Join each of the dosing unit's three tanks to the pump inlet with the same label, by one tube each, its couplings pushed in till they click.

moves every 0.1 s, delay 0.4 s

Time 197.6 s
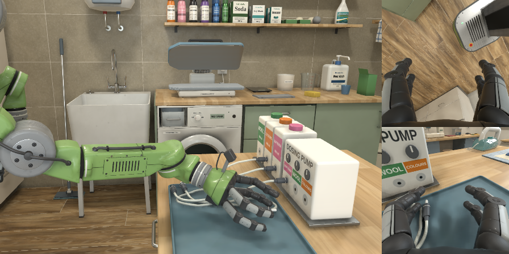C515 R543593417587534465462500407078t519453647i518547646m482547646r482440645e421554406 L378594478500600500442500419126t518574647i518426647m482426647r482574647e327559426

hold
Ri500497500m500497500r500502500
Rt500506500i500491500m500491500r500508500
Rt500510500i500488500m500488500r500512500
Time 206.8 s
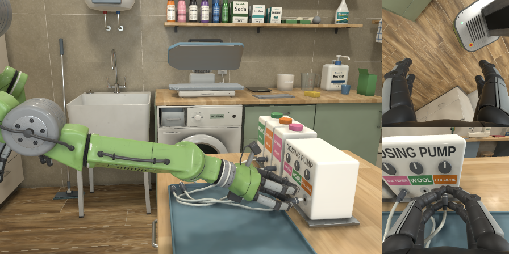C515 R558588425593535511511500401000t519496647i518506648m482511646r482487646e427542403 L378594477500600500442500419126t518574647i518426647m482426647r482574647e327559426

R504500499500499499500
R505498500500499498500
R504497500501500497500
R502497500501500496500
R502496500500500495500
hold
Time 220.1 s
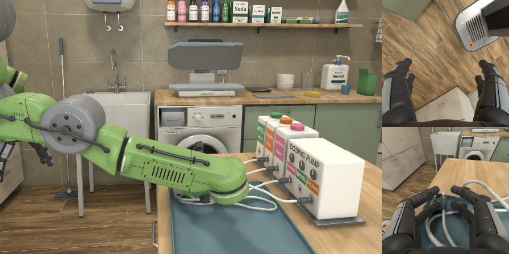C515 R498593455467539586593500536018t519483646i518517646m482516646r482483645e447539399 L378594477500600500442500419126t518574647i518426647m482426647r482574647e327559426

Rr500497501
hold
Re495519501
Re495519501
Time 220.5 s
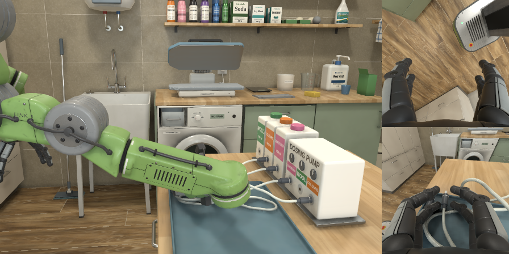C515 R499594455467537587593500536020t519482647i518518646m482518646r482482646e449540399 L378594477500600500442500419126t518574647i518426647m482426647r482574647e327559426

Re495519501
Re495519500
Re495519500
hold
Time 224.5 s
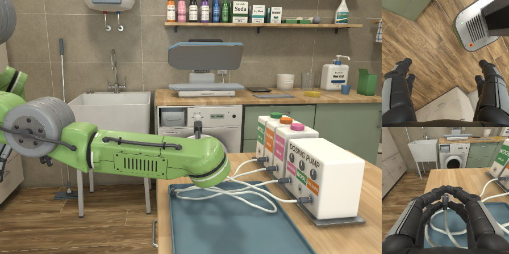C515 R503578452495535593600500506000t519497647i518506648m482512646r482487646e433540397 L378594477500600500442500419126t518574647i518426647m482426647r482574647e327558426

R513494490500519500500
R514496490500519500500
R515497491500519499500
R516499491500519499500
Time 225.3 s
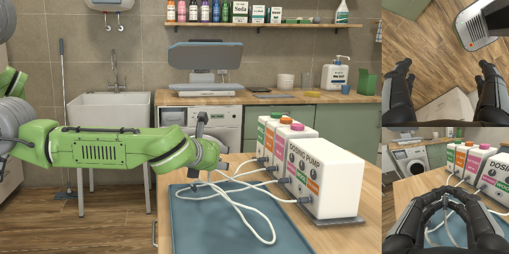C515 R518572444545536582588500452000t519497647i518506648m482512646r482487646e414540398 L378594477500600500442500419126t518574647i518426647m482426647r482574647e327558426

R516503493500519500500
R517503493500519500500
R517505494500519500500
R517507495500519500500
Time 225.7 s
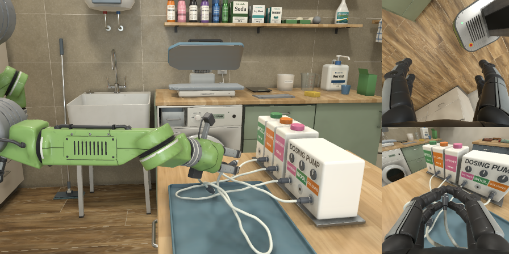C515 R526572440565535567571500430000t519497647i518506648m482512646r482487646e409541398 L378594477500600500442500419126t518574647i518426647m482426647r482574647e327558426

R517509497499519500500
R517511498499519500500
R518513500500516499500
R520517501500513499500
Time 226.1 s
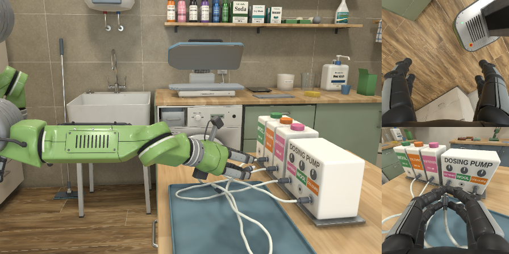C515 R534575437581536546549501413000t519497647i518506648m482512646r482487646e408541399 L378594477500600500442500419126t518574647i518426647m482426647r482574647e327558426

R519518501500509499500
R514514501
R507510500
R502505499
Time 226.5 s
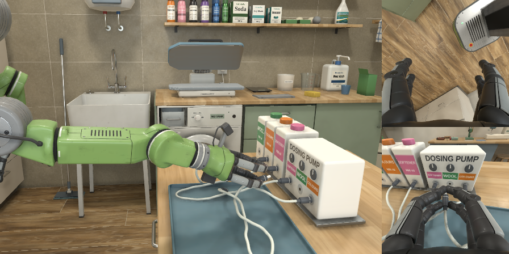C515 R543580436590535525527500404000t519497647i518506648m482512646r482487646e412541400 L378594477500600500442500419126t518574647i518426647m482426647r482574647e327558426

hold
hold
hold
hold
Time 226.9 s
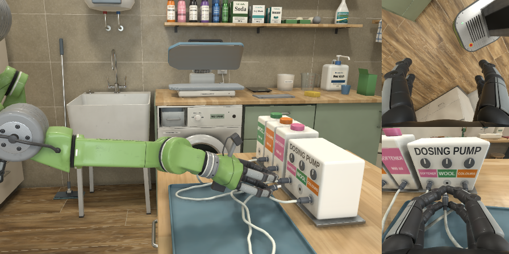C515 R549586436592535520521500402000t519497647i518506648m482511646r482487646e419544402 L378594478500600500442500419126t518574647i518426647m482426647r482574647e327558426

hold
hold
R505501501500501500500
R511502502500503500500
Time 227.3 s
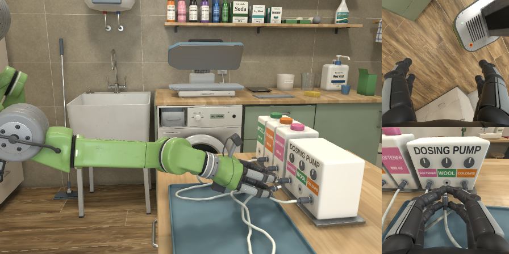C515 R549586436592535520521500402000t519497647i518506648m482511646r482487646e419544402 L378594477500600500442500419126t518574647i518426647m482426647r482574647e327558426

R517503502500504500500
R520504502500504500500
R517502502500503500500
R511500501
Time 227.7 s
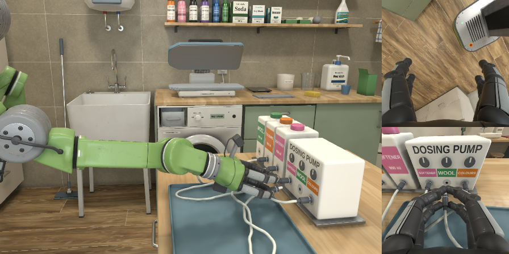C515 R550586437592535519520500402000t519497647i518506648m482511646r482487646e420545403 L378594477500600500442500419126t518574647i518426647m482426647r482574647e327558426

R505499499
R501499499
hold
hold
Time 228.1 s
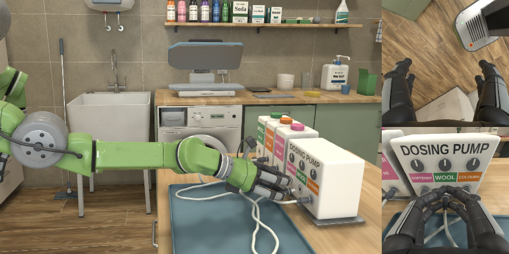C515 R558588438593535514515500401000t519497647i518506648m482511646r482487646e428549405 L378594478500600500442500419126t518574647i518426647m482426647r482574647e327558426

hold
hold
hold
hold
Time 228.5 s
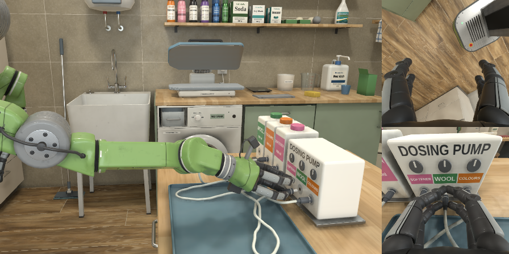C515 R559588438593535514515500401000t519497647i518506648m482511646r482487646e429549406 L378594477500600500442500419126t518574647i518426647m482426647r482574647e327558426

hold
hold
hold
hold
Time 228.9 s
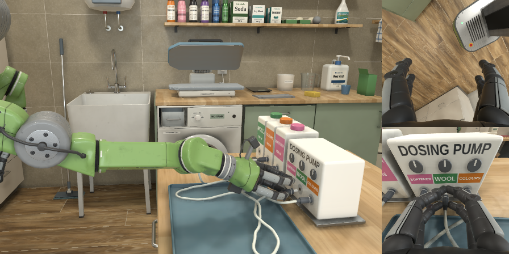C515 R559588438593535514515500401000t519497647i518506648m482511646r482487646e429549406 L378594477500600500442500419126t518574647i518426647m482426647r482574647e327558426

hold
R500498499500498500500
R501496498501497499500
R504496498501498498500
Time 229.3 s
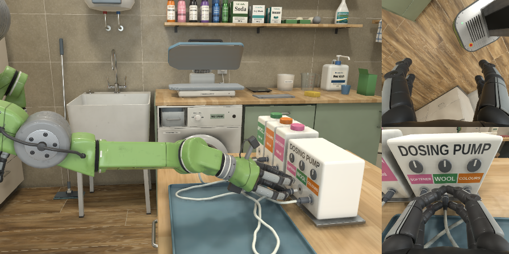C515 R559588438593535514515500401000t519497647i518506648m482511646r482487646e429549406 L378594477500600500442500419126t518574647i518426647m482426647r482574647e327558426

R505497499500499497500
R504497500500499496500
R502498500501499496500
hold
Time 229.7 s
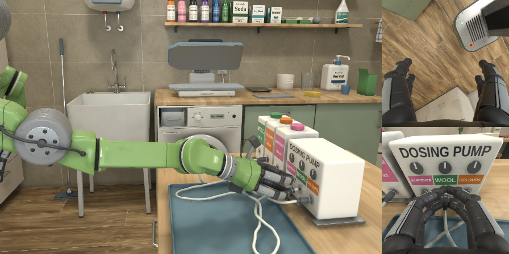C515 R560587438592534517518500402000t519497647i518506648m482511646r482487646e430547406 L378594477500600500442500419126t518574647i518426647m482426647r482574647e327558426

R500497499
hold
hold
hold
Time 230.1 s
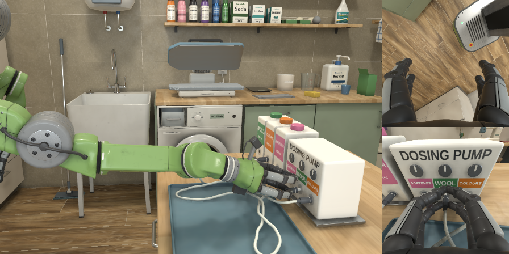C515 R561587438594530518519500402000t519497647i518506648m482511646r482487646e431549406 L378594477500600500442500419126t518574647i518426647m482426647r482574647e327558426

R501498499500500499500t500523486i500465477m500469482r500531482
R503498500500500498500t500526483i500461472m500465478r500536478
R508497500501500497500t500527482m500464477
R512496501501500497500i500461471
R510496501501500497500r500536478
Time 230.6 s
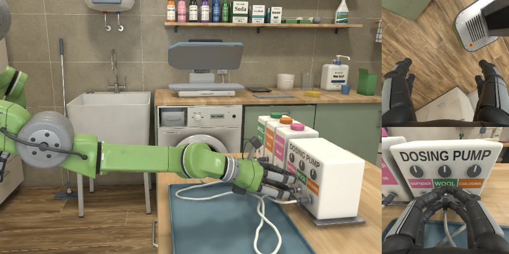C515 R561587438594530518519500402000t519497647i518506648m482511646r482487646e431549406 L378594477500600500442500419126t518574647i518426647m482426647r482574647e327558426

hold
R503498499
R500498499
R500499499
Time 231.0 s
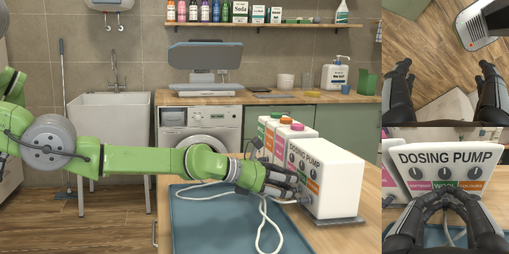C515 R563586438594527518519500402000t519497647i518506648m482511645r482487646e432551406 L377594477500600500442500419126t518574647i518426647m482426647r482574647e327558426

R500499499
hold
hold
R498499499
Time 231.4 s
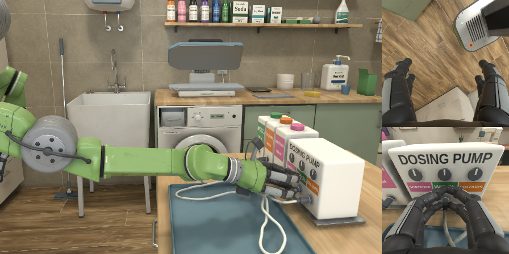C515 R564586438595526518519500402000t519497647i518506648m482511645r482487646e432551406 L378594477500600500442500419126t518574647i518426647m482426647r482574647e327558426

R497499499t500526483i500461472m500465478
Rt500516489i500472482m500474486r500527486
Rt500497497i500495494m500494496r500508496
Rt500484500i500513499m500509501r500493500
Rt500484501i500516500m500511501r500491500
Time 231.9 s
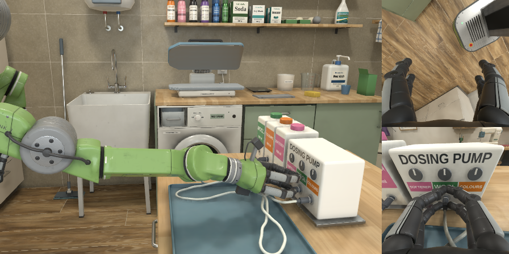C515 R563586438595526518519500402000t519497647i518506648m482511646r482487646e432552406 L378594477500600500442500419126t518574647i518426647m482426647r482574647e327558426

R498499498m500511501r500490501
Rm500505501r500495501
Rm500501500r500499500
R499498499m500499500r500501500
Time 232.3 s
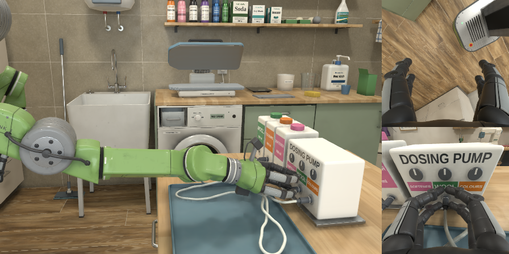C515 R563586438595526518519500402008t519487646i518511645m482515646r482484646e431552406 L378594478500600500442500419126t518574647i518426647m482426647r482574647e327558426

R496494499
R492490499t500497500i500503500m500502500r500498500
R484482498499500501500t500491500i500508500m500508500r500492500
R476477497499499502500t500487500i500513500m500513500r500487500
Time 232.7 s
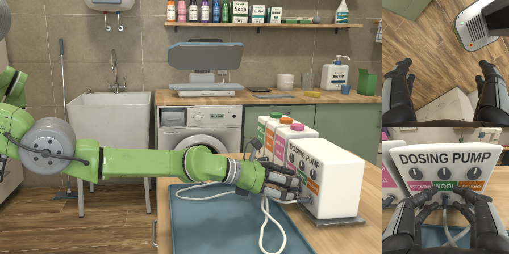C515 R563586438595526518519500402026t519479647i518521646m482523647r482478647e431552406 L378594477500600500442500419126t518574647i518426647m482426647r482574647e327558426

R467476496499496505500t500489500i500512500m500511500r500488500
R460478496498494508500e466477490
R456479497497493510500i500503500e463491489
R455481499497491510500r500499500e464499490
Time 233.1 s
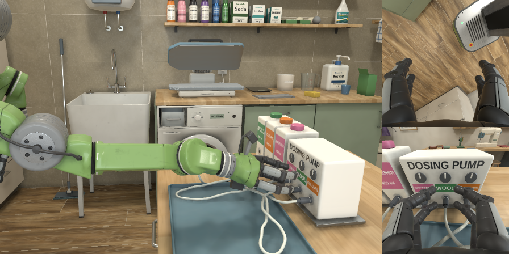C515 R558581438595527518519500402038t519473647i518526647m482527647r482474647e428550405 L378594478500600500442500419126t518574647i518426647m482426647r482574647e327558426

R459482500498492510500
R465484500498493509500
R476488499498495506500
R485494499499497504500
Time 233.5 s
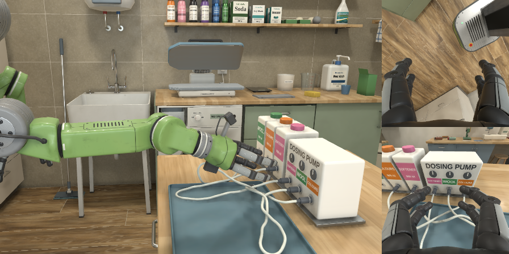C515 R541573436589539525528499404055t519464647i518536647m482535647r482464647e413542400 L377594477500600500442500419126t518574647i518426647m482426647r482574647e327558426

R492497499500498502500
hold
hold
hold
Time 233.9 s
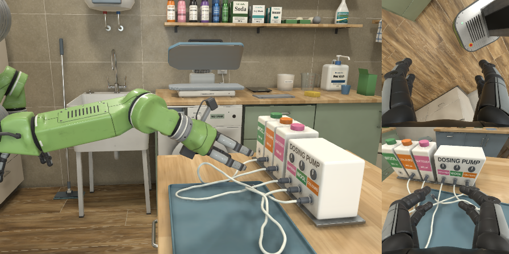C515 R528567436582549531536500407055t519464647i518536647m482535647r482464647e403541398 L378594477500600500442500419126t518574647i518426647m482426647r482574647e327558426

R501500501499498501500t500506500i500494500m500494500r500506500
R503501504498496502500t500512500i500489500m500488500r500511500
R508504510498492504500t500513500i500488500m500488500r500512500
R513506515497488506500t500511500i500488500m500488500r500512500
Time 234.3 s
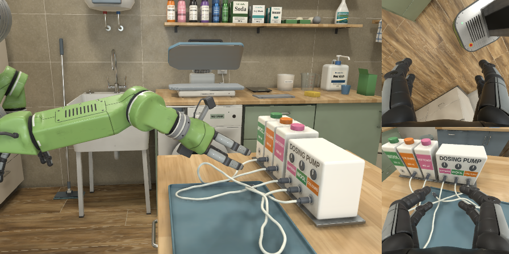C515 R527567437581550532537500407055t519464647i518536647m482535647r482464647e402541397 L378594477500600500442500419126t518574647i518426647m482426647r482574647e327559426

R517507518495485507500t500507498i500490498m500490497r500510498
R518507520495483507500t500502500i500499500m500498500r500501500
R518507520495483507500t500503499i500497499m500496499r500504499
R518508520495483508500t500511496i500485495m500485495r500515495
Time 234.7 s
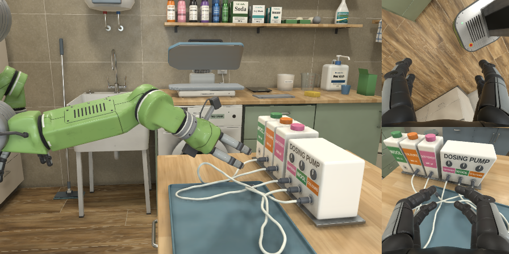C515 R529569440575554538545499411032t519477647i518525647m482524647r482475647e406541398 L378594477500600500442500419126t518574647i518426647m482426647r482574647e327559426

R517511519495484508500t500500501i500499501m500500501r500501501
R515515517495485507500t500496502i500503502
R510521513496488505500m500508503
R505526508497492503500
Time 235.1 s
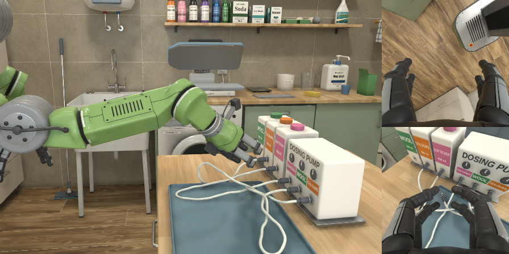C515 R537573450558565549565498424020t519483646i518518646m482517646r482482646e423540402 L378594478500600500442500419126t518574647i518426647m482426647r482574647e327559426

R500527503498495502500r500499500
R499523500499497501500
R498517498499499500500
R498513497
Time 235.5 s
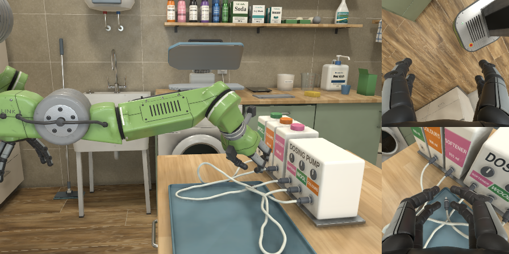C515 R543582457541573555579500439020t519482647i518518647m482518647r482482647e440537406 L378594478500600500442500419126t518574647i518426647m482426647r482574647e327559426

R498510497
R497508496
R497505497
hold
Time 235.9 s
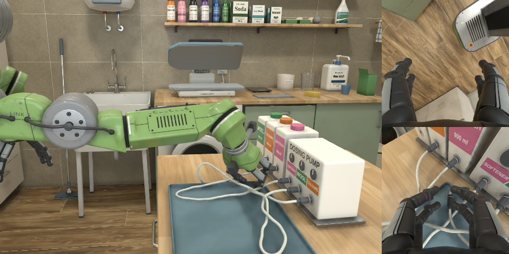C515 R543591457538575555582500442021t519481647i518518647m482519647r482482647e443539407 L378594477500600500442500419126t518574647i518426647m482426647r482574647e327559426

hold
Rm500499499
hold
hold
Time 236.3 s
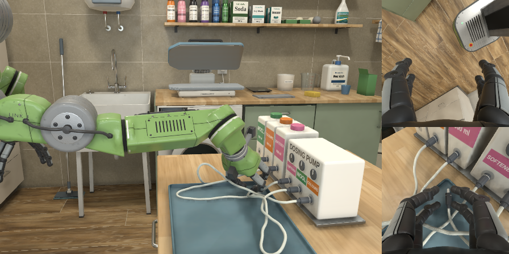C515 R542594457539574554582500442021t519481647i518518647m482519647r482482647e443541406 L378594477500600500442500419126t518574647i518426647m482426647r482574647e327559426

Rm500498500
hold
R500500498501500500500
R503500497502500499500
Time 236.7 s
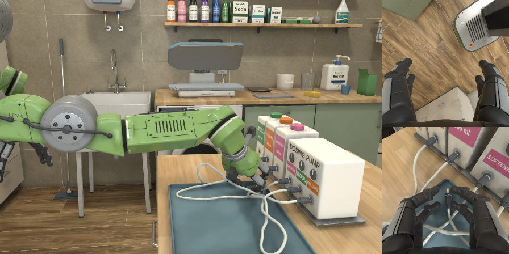C515 R542594457539574554582500442021t519481647i518518647m482519646r482482647e443541406 L378594477500600500442500419126t518574647i518426647m482426647r482574647e327559426

R503501497505500497500
R502502499508500495500
R499503500510500493500
R495503500511500492500m500502501
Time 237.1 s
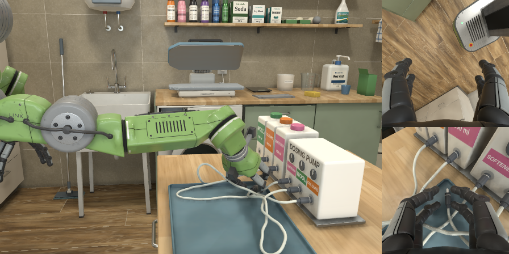C515 R543594456539574555582500442021t519481647i518518647m482518646r482482647e443541406 L378594477500600500442500419126t518574647i518426647m482426647r482574647e327559426

R494502500510500492500m500503501
R495502500508501495500
R497502500505501497500m500501500
hold
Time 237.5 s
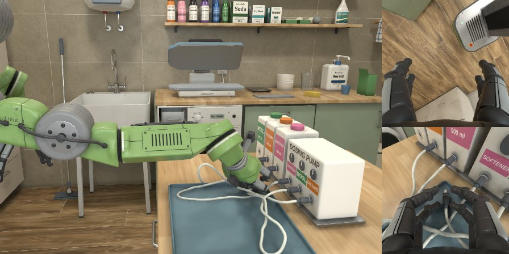C515 R543595456544564563582500442021t519481647i518518647m482516646r482482647e441544404 L378594477500600500442500419126t518574647i518426647m482426647r482574647e327559426

hold
hold
R500501499502500500500m500499500r500499500
R502500499t500504500i500497500m500497500r500503500
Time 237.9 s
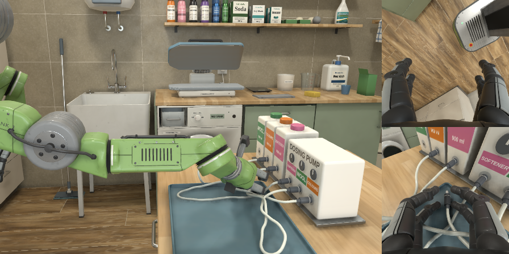C515 R542595456549555568581500442021t519481647i518518647m482519647r482482647e437548403 L378594477500600500442500419126t518574647i518426647m482426647r482574647e327559426

R501500499501501499500t500506500i500495500m500495500r500505500
Rt500506500i500495500m500496500r500505500
R499500500501500500500t500506500i500495500m500496500r500505500
Rt500506500i500495500m500495500r500505500
